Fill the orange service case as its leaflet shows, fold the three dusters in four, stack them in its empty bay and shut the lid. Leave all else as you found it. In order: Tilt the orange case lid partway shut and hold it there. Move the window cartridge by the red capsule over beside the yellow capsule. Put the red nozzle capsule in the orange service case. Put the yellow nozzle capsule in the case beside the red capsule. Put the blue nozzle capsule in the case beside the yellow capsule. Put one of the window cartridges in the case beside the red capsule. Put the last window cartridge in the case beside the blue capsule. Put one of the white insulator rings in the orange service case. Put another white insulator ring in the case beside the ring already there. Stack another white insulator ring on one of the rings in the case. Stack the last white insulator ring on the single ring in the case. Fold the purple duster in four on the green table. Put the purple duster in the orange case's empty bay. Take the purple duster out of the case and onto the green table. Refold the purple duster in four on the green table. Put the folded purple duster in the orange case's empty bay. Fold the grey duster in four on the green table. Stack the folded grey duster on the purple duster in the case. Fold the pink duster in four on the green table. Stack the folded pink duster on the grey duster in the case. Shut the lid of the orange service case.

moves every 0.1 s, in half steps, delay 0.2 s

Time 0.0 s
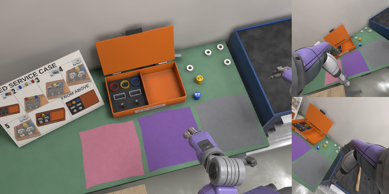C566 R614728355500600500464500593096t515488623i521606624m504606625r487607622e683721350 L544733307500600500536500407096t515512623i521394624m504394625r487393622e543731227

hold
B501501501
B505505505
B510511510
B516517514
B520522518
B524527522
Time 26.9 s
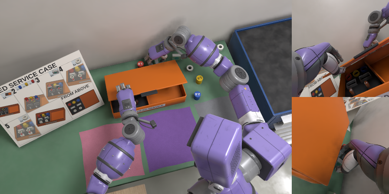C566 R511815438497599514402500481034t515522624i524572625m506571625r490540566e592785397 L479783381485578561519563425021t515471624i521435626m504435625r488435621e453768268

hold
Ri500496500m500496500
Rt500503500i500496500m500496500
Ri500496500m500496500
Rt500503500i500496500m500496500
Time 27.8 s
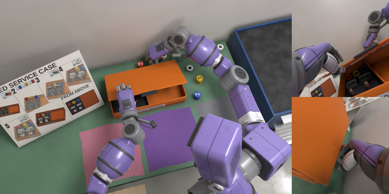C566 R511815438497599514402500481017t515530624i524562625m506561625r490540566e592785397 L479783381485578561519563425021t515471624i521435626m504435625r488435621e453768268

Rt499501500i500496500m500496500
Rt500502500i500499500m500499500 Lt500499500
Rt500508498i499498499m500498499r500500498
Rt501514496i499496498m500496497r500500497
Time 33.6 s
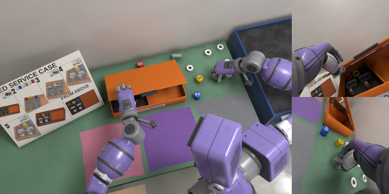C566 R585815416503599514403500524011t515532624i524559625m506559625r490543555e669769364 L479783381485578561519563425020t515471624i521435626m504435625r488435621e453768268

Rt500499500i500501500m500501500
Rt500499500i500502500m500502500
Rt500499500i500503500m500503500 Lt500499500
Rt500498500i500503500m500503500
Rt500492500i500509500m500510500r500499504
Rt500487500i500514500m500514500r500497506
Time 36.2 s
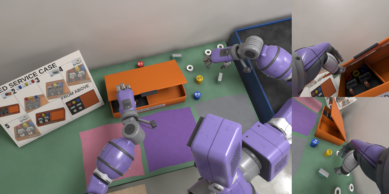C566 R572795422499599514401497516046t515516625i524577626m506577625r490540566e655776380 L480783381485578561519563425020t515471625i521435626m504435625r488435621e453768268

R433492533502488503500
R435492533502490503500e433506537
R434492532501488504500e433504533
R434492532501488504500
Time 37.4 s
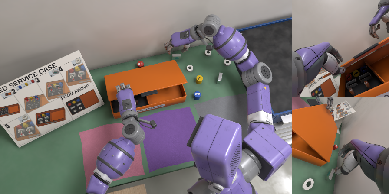C566 R530792439488598512401488494046t515516625i524577626m506577625r490540566e610780398 L479783381485578561519563425021t515471624i521435626m504435625r488435621e453768268

R427508490502498506500
R427508490500498507500
R429510489500498507500e450500496 Lt500498499
R429514489500498507500e452498495
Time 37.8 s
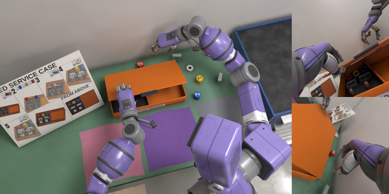C566 R512793437482598512402483491046t515516625i524577626m506577625r490540566e598781398 L479783381485578561519563425020t515471625i521435626m504435625r488435621e453768268

R431520490
R437530491501500504500
R447546491
R462556495
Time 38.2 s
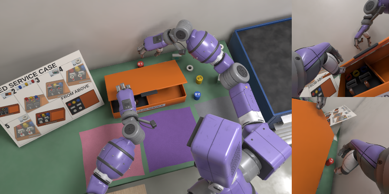C566 R499796436479597512402480490046t515516625i524577626m506577625r490540566e588781396 L479783381485578561519563425020t515471624i521435626m504435625r488435621e453768268

R479538498 Lt500499500
R494514499
hold
hold
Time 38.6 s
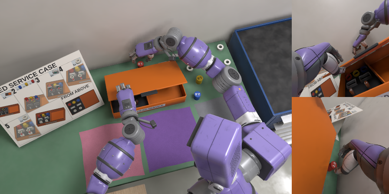C566 R492805435478597512403479490046t515516625i524577626m506577625r490540566e584785395 L479783381485578561519563425021t515471624i521435626m504435625r488435621e453768268

R500512500
R500526500 Lt500498500
R500534500
R500530500
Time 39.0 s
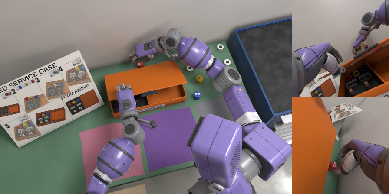C566 R493807434478597512403479490046t515516625i524577626m506577625r490540566e585786395 L479783381485578561519563425021t515472624i521435626m504435625r488435621e453768268

R500530500
R500530500
R500518500
hold
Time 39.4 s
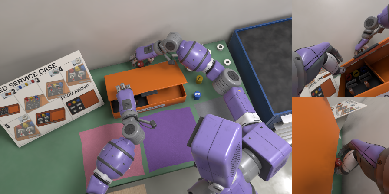C566 R493814435478597512403479490046t515516625i524577626m506577625r490540566e586790395 L479783381485578561519563425021t515471625i521435626m504435625r488435621e453768268

hold
hold
Rt500505500i500494500m500495500
hold
Rt500505500i500494500m500495500
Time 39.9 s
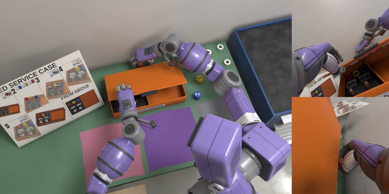C566 R493815435478597512403479490044t515517625i524576626m506576625r490540566e586790394 L479783381485578561519563425021t515471625i521435626m504435625r488435621e453768268

Rt500505500i500494500m500495500
Rt500505500i500494500m500495500
Rt499505500i500494500m500495500
Rt499505500i500494500m500495500
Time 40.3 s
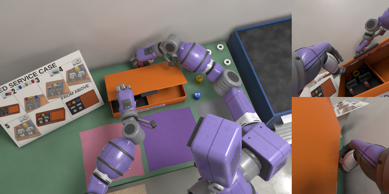C566 R493815435478597512403479490028t516524625i524567626m506568625r490540566e586790394 L479783381485578561519563425021t515471625i521435626m504435625r488435621e453768268

Rt499500500i500496500m500495500
Rt501505499i499497499m500498499
Rt501511497i499496498m500497498r500501498 Lt500497499
Rt502517496i499494498m500495498r500500497
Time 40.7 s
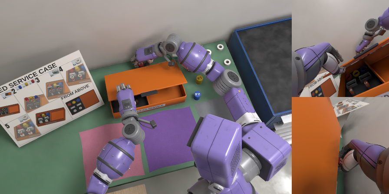C566 R493815434478597512403479490026t515524625i524564626m506566626r490540566e586790394 L479783381485578561519563425021t515471625i521435626m504435625r488435621e453768268

Rt502516496m500494498r500500497
Rt502516496i499492498m500493498r500500497
Rr500500497
Rr500500497
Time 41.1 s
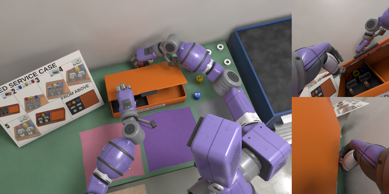C566 R493815435478597512403479490024t515527624i524564626m506566625r490540562e586790394 L479783381485578561519563425020t515471624i521435626m504435625r488435621e453768268

Rm500493497r500500497
Lt500498500
R500494500r500501497
R500484500
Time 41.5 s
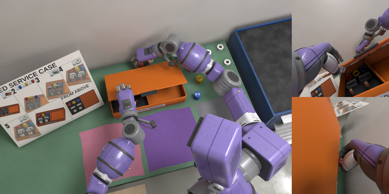C566 R493815435478597512403479490024t515526624i524564626m506566625r490540559e586790394 L479783381485578561519563425020t515471624i521435626m504435625r488435621e453768268

R500474500
R500472500r500501499
R500460500
R500442500
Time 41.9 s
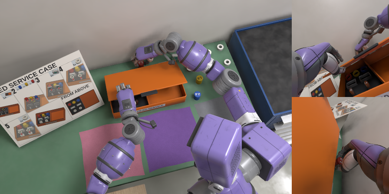C566 R493811435478597512403479490024t515526624i524564626m506566625r490542557e585788395 L479783381485578561519563425020t515471625i521435626m504435625r488435621e453768268

R508434501e498462504
R521438502500502500500e510466507 Lt499498499
R539452507500504500500e531478510
R556468510500506500500e550492511
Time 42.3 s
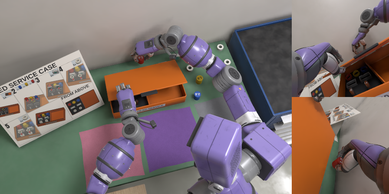C566 R495798435478597512403479491024t515526624i524564626m506566625r490542556e585782396 L479783381485578561519563425020t515471624i521435626m504435625r488435621e453768268

R567482511500508500500e564502511
R571492511498508501500 Lt500499500
R572494512497508500500
R572496512499508498500
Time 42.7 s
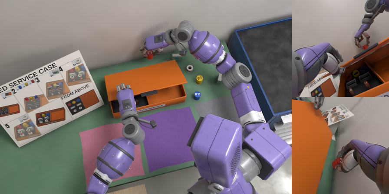C566 R508793437478597514402479496024t515526624i524564626m506566625r490542556e598781398 L480783381485578561519563425020t515471624i521435626m504435625r488435621e453768268

R572496512500510500500
R574496511500508500500
R573496510500508500500
R572496508499510498500
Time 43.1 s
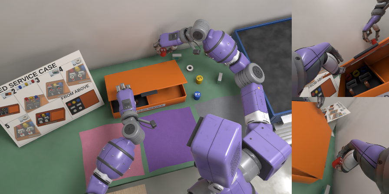C566 R523793439479597515402479502024t515526624i524564626m506566625r490542556e611783398 L479783381485578561519563425021t515472624i521435626m504435625r488435621e453768268

R571498504499514498500
R573498495500516500500
R567500484500520500500
R557500477498524501500e576488476 Lt500498500
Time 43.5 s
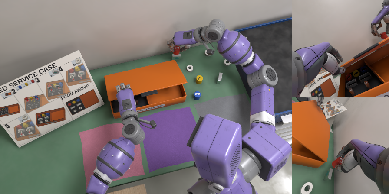C566 R539792440481597517403479512024t515526624i524564626m506566625r490542556e626784395 L479783381485578561519563425021t515472624i521435626m504435625r488435621e453768268

R547502467497526500500
R537502462499526498500
R530502459500526500500
R529502458500526500500
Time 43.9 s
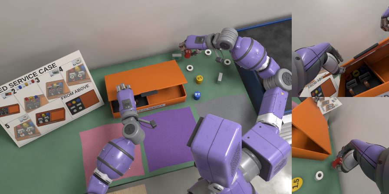C566 R549792433485597520407479529024t515526624i524564626m506566625r490542556e640781390 L480783381485578561519563425021t515472625i521435626m504435625r488435621e453769268

R529502458500526500500
R527502459498526501500 Lt501497499
R521502468498520501500
R511502485
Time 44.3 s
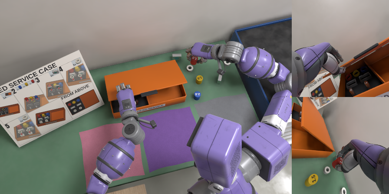C566 R555793425488597523414479547024t515526624i524564626m506566625r490542556e649779384 L479783381485578561519563425021t515472625i521435626m504435625r488435621e453769268

R502502496499502498500
hold
hold
L501492504
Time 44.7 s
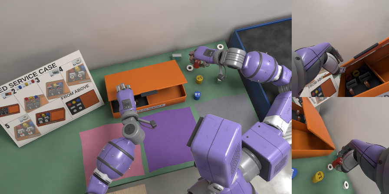C566 R556793423489597523416479551024t515526624i524564626m506566625r490542556e650779384 L479783381485578561519563425020t515471624i521435626m504435625r488435621e453769268

L498484511t500498499
L496476515e504478512
L494470519497500500500
L493466525t500497500
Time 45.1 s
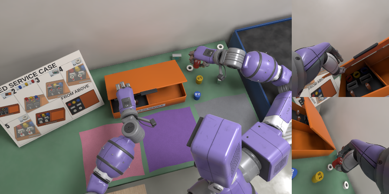C566 R556793423489597522416479551024t515526624i524564626m506566625r490542556e650778384 L479780383485578561519563425021t515472624i521435626m504435625r488435621e453766270

L493464532497500500500
L489462537
R501498502 L490460541497500500500
Rt503515496m499494498r500501499 L490464544
